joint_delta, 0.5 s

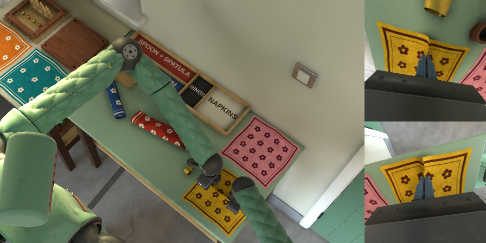R joints 86 65 -119 118 71 -62 -32, 594 -374 26, 0 0 -100, -100 0 0, 2. L joints 93 -2 -124 97 88 -55 9, 598 -227 27, 1 -1 -100, 100 0 1, 2. Torso joints 731. Base. Camera 16 -562 1809, 36 30 -88, 64 -77 0

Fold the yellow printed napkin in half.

R533508504509564458473498 L514515527507562474460498 T505 B500500500
